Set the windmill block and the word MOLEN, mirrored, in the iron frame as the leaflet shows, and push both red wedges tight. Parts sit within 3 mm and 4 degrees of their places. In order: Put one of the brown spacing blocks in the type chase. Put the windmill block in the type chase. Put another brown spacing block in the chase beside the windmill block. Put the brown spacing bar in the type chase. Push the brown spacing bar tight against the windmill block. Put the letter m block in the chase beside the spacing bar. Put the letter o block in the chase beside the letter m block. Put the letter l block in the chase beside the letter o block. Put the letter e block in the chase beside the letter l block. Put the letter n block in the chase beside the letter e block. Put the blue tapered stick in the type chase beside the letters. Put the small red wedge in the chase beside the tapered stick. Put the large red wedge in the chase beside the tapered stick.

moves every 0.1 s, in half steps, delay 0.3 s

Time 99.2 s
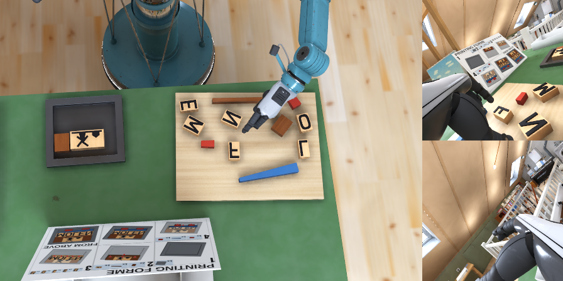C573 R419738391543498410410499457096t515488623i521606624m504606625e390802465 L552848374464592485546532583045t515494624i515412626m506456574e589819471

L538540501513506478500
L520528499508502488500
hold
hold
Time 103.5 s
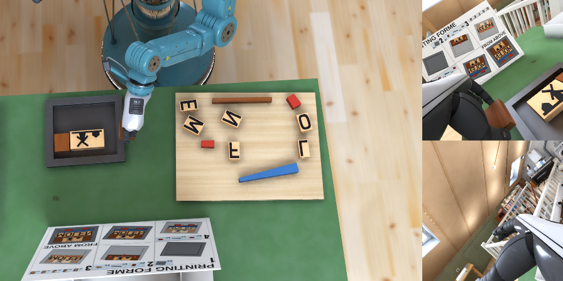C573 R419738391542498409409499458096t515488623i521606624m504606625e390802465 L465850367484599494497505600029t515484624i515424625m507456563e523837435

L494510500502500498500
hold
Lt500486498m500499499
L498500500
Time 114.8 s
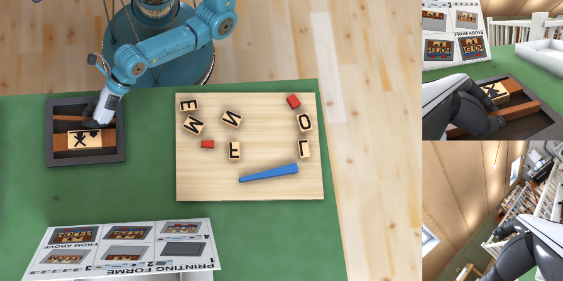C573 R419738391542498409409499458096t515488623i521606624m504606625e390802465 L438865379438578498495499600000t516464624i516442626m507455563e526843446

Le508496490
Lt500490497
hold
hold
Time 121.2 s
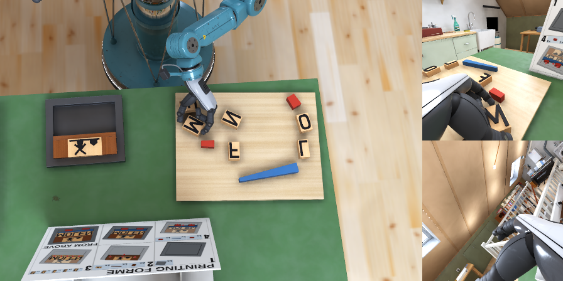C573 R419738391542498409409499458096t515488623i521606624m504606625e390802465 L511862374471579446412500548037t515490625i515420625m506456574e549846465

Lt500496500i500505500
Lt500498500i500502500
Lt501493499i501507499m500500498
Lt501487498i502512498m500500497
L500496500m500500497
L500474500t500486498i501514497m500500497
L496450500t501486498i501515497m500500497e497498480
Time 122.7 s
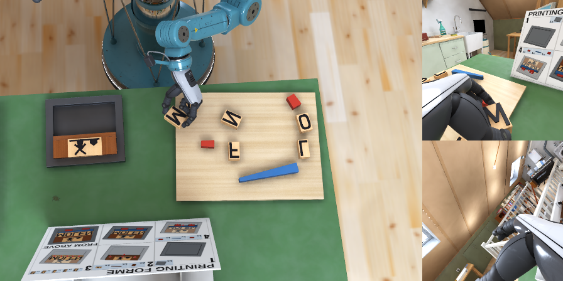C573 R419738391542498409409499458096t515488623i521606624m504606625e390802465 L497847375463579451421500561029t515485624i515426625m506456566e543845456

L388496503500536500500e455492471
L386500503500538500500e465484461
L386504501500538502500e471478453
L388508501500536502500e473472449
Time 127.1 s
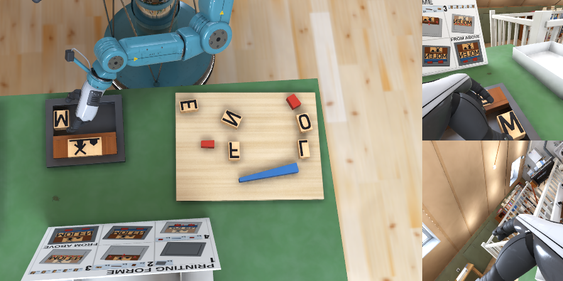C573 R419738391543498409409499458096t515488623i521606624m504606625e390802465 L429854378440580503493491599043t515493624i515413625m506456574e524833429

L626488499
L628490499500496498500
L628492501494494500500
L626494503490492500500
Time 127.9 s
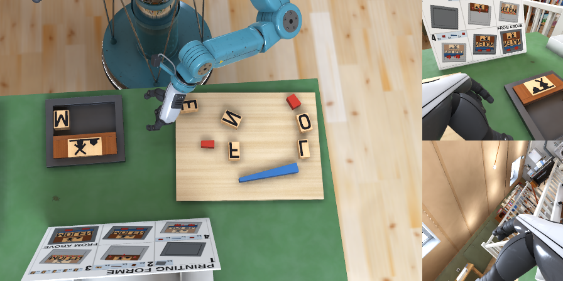C573 R419738391543498410410499457096t515488623i521606624m504606625e390802465 L485846378441579515492476597044t515494624i515413625m506456574e569824436

L624500505482490498500e557468599
L626502503482490496500
L626506503482490496500
L626508503482490496500
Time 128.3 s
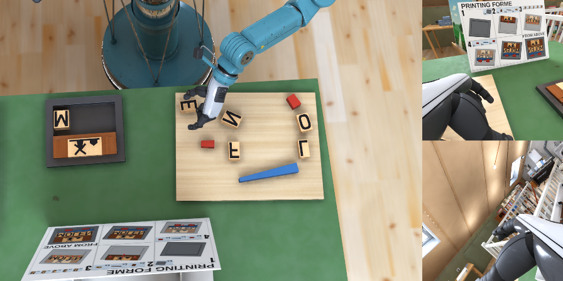C573 R419738391543498410410499457096t515488623i521606624m504606625e390802465 L511846378441581500486489598044t515494624i515413625m506456574e590811452

L626508503484490496500
L626510503488492496500
L626512501492492498500e505482546
L626514499498494500500e495504532
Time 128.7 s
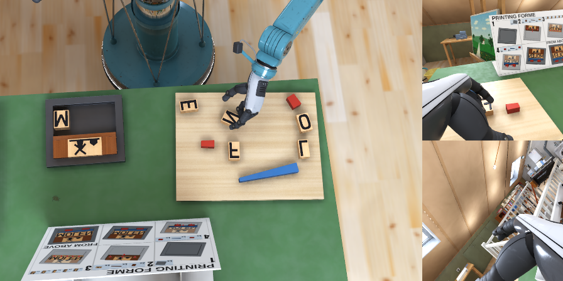C573 R419738391543498410410499457096t515488623i521606624m504606625e390802465 L538846378443581485479503598044t515494624i515413625m506456574e596809474

L624516499504498504500e494510512
L614522499508500506500
L600526497510502506500
L574534498510502504500
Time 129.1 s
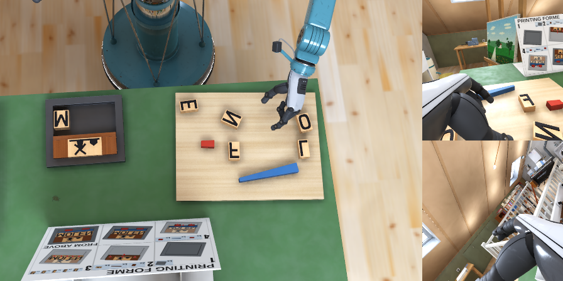C573 R419738391543498410410499457096t515488623i521606624m504606625e390802465 L562848378445580477474510596044t515494624i515413625m506456574e597806484

L548538499508502504500
L522526499
L506510500
hold
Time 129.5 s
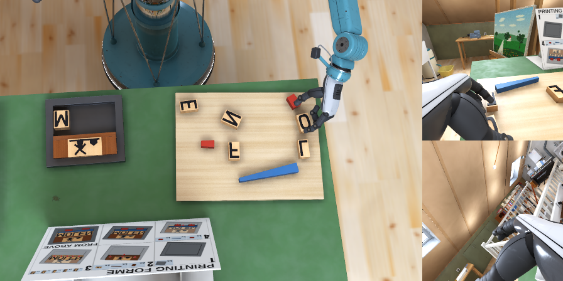C573 R419738391542498409409499458096t515488623i521606624m504606625e390802465 L586854378441579483475502597044t515494624i515413625m506456574e596808480

hold
L500504498500502498500t500497500i500503500
L500510498t500495500i500505500
L500522498500502500500i500505500
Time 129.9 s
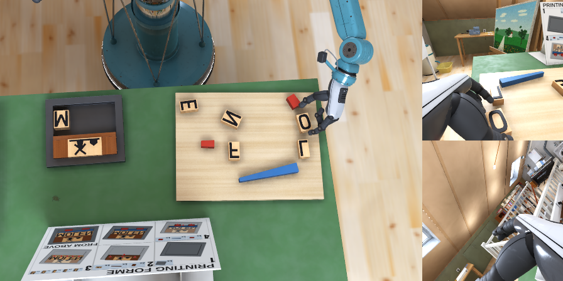C573 R419738391542498409409499458096t515488623i521606624m504606625e390802465 L589857378440579485475500597044t515494624i515413625m506456574e595809478

L500532498t500496500i500505500
L500526500t500496500i500505500
L500514500i500505500
Lt500497500i500505500
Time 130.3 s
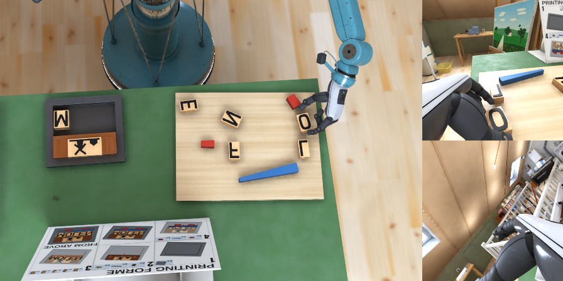C573 R419738391542498409409499458096t515488623i521606624m504606625e390802465 L589860378441579486476500597038t515490624i515417625m506456574e595811477

Lt500496500i500505500
Lt500501500i500501500
Lt501496500i501504500m500500499
Lt501491499i501509499m500500497
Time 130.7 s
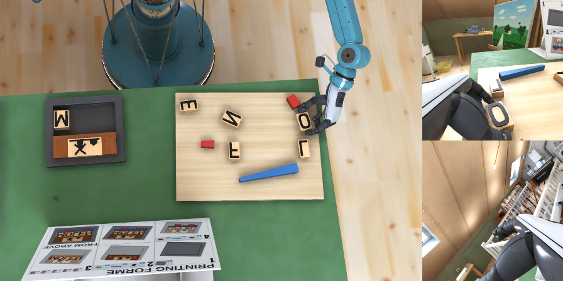C573 R419738391542498409409499458096t515488623i521606624m504606625e390802465 L589863378440579486477500597032t515486624i515423625m506456574e594813476

Lt501486498i502513498
L500496500m500500497
L500474500t500486498i501514497m500500497
L496450500m500500497
L474440501t501486498m500500497e518464516
L444444501500502500500m500500497
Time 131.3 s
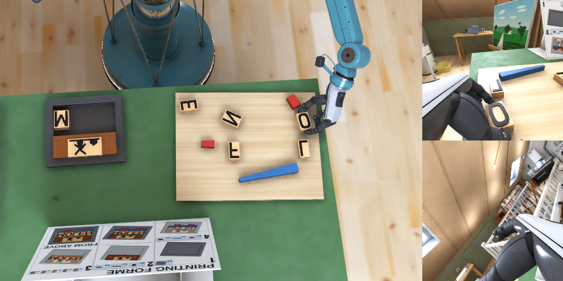C573 R419738391542498409409499458096t515488623i521606624m504606625e390802465 L589863378440579486476500597029t515484624i516424626m507456571e594812476

L412456500
L390468501500504500500m500500497e502494510
L378478501e498504500
L376484501500504500500e498506488
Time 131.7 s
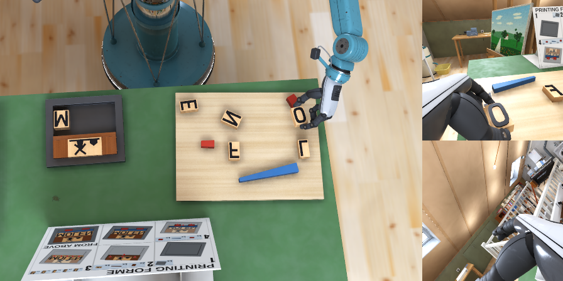C573 R419738391542498409409499458096t515488623i521606624m504606625e390802465 L581851378441579486477500597029t515484624i515425625m507456567e597806479

L374488501500504502500m500499498
L374490501500504502500
L374492501
L374494501500504500500
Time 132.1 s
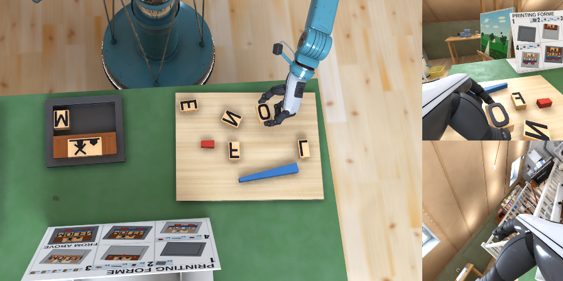C573 R419738391542498409409499458096t515488623i521606624m504606625e390802465 L559847378441580487479500598029t515484624i515425625m507456564e597805479

L376496499
L376498499500504502500
L374498501500504502500
L374500501
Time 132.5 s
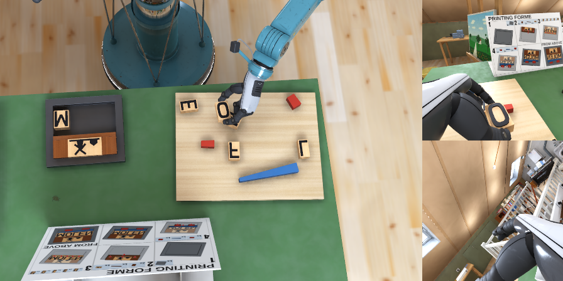C573 R419738391542498409409499458096t515488623i521606624m504606625e390802465 L528845379440580489482500598029t515484624i515425625m507455563e594811470

L374502501500504500500
L374504501
L374504501500504500500
L374506501500504500500
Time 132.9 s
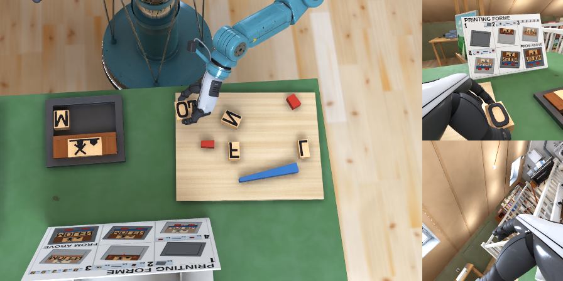C573 R419738391542498409409499458096t515488623i521606624m504606625e390802465 L501845379440579490484500599029t515484624i515425625m507455563e583822456

L374508503500504500500
L374510503500504502500
L374514501500504502500
L376518501500504500500
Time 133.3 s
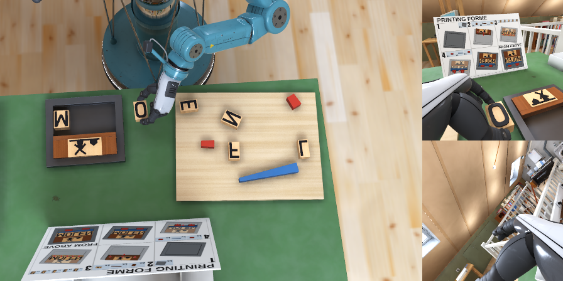C573 R419738391542498409409499458096t515488623i521606624m504606625e390802465 L474846379440580492487500599029t515484624i515425625m507455563e561834445

L386522501498504500500e406504489
L400528503e424498490
L428538502500502502500e450496493
L454542499e472498499
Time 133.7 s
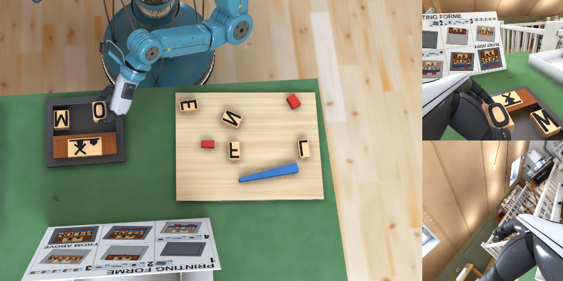C573 R419738391542498409409499458096t515488623i521606624m504606625e390802465 L447850379440579494490500599029t515484624i515425625m507455563e536839440

L480530499
hold
L502502500500500500500
hold
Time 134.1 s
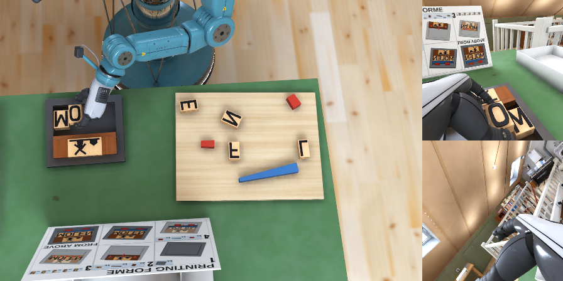C573 R419738391542498409409499458096t515488623i521606624m504606625e390802465 L433857380439579495491500600029t515484624i515425625m507455563e524839438

hold
hold
L500520500
L502536498500502500500
L502538500
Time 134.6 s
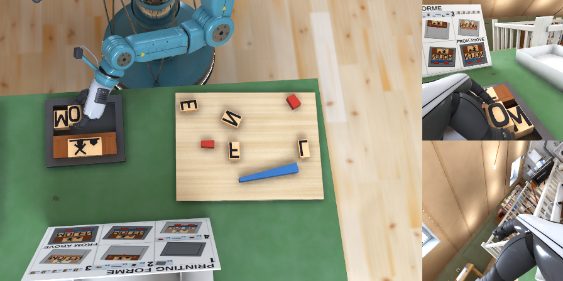C573 R419738391542498409409499458096t515488623i521606624m504606625e390802465 L433858379439579495491500600029t515484624i515425625m507455563e523839438

L502528500
L500516500
L498508500
L500504500
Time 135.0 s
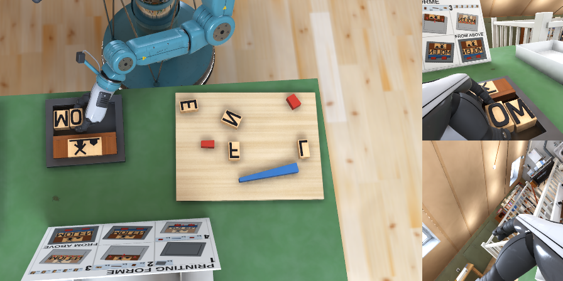C573 R419738391542498409409499458096t515488623i521606624m504606625e390802465 L433864379439579496492500600029t515484624i515425625m507455563e524840440

hold
hold
hold
hold
Lt500489499i501511499
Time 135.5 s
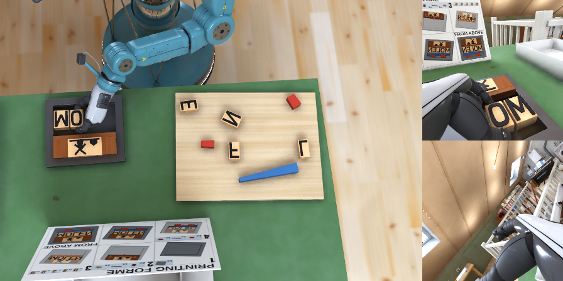C573 R419738391542498409409499458096t515488623i521606624m504606625e390802465 L433866379439579495492500600030t515485624i515424626m507455563e524840441

L500500500t500496500i500504500
Lt500501500i500499500
L500502500t500501500i500499500
Lt500502500i500498500
L500496502t500502500i500498500
L498476502t500505500i500494500m500501502
L500460500t500504500m500501505
L500468500t500502500m500502507
Lm500501507
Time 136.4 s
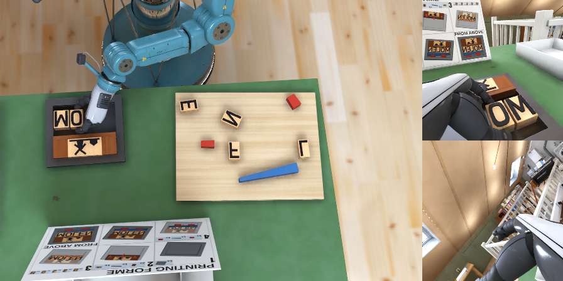C573 R419738391542498409409499458096t515488623i521606624m504606625e390802465 L433866380439579495492500600034t515487625i515422626m507455563e524840441

Lm500500506
hold
L504496500t500502500i501497500
L526476495504502500500t500503500i501496500m500500501
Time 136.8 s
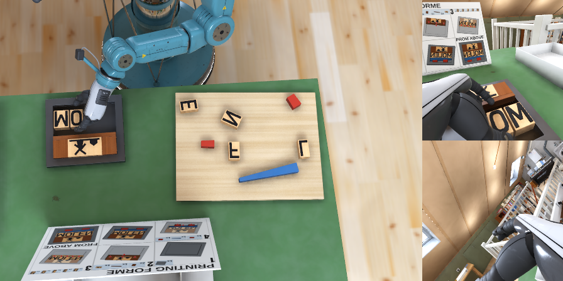C573 R419738391542498409409499458096t515488623i521606624m504606625e390802465 L433860380439579495492500600038t515491624i515417626m507457570e524840440

L554456491508504498500i500496500e543486475
L584456486510504498500t500502500e571482472
L608466483512504500500
L620476481510504500500
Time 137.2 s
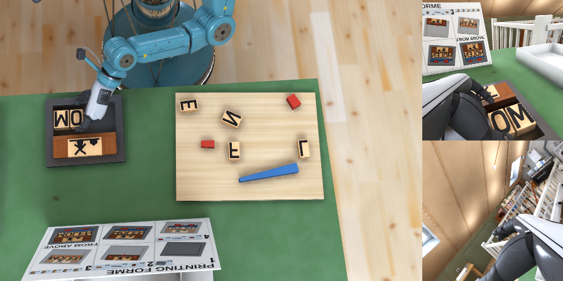C573 R419738391542498409409499458096t515488623i521606624m504606625e390802465 L435858379439579496493499600041t515492625i515415626m507457573e526839439

L624480481508504500500
L626486483504502500500
L626488483500500500500
L624490483496498500500
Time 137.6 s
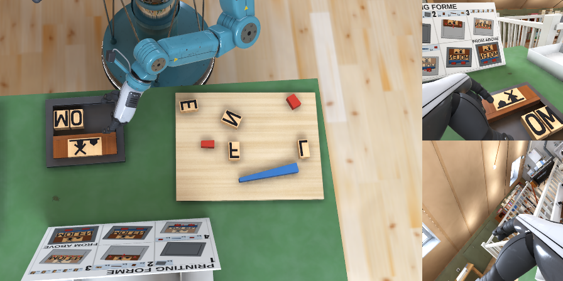C573 R419738391543498410410499457096t515488623i521606624m504606625e390802465 L456850376440580504495492600044t515494625i515412626m507457574e543835435

L624492483494498500500e607448535
L624494485492498500500
L626496485492496500500
L626498483490496500500
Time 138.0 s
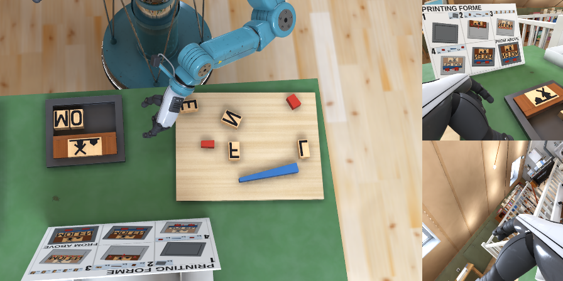C573 R419738391543498410410499457096t515488623i521606624m504606625e390802465 L480847373439579505496491600044t515494625i515412626m507457574e566828439

L624498483490498500500
L624500483492498500500
L624502485492496498500
L624504485492496498500
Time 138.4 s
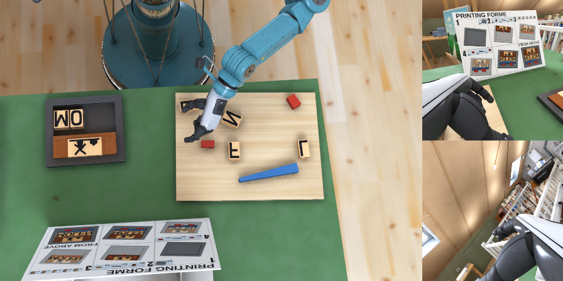C573 R419738391543498410410499457096t515488623i521606624m504606625e390802465 L510846369439579497493498600044t515494625i515412626m507457574e586815449

L626506483492498498500e517484538
L626508483e507498526
L624510483498498498500
L624514483500500500500
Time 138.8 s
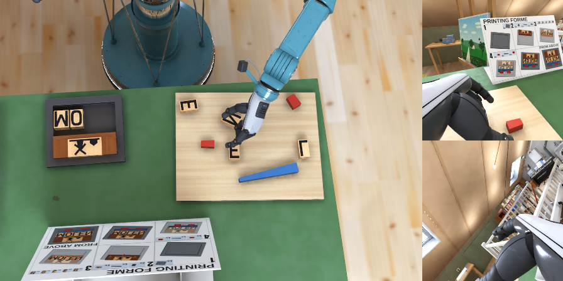C573 R419738391543498410410499457096t515488623i521606624m504606625e390802465 L536846365439579491491504600044t515494625i515412626m507457574e596805459

L622516483504502500500
L614522483506502500500
L600528483508502500500
L574536488508502500500
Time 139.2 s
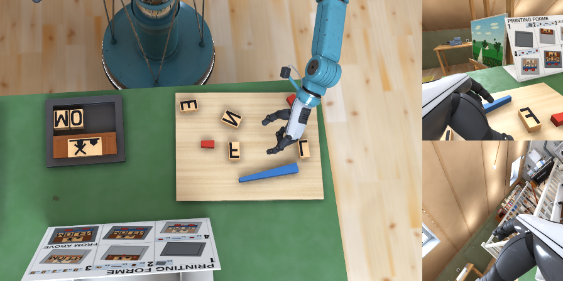C573 R419738391543498410409499457096t515488623i521606624m504606625e390802465 L563848362440579489491507599044t515494625i515412626m507457574e596806462

L548538493506502500500
L524528497
hold
L502502500
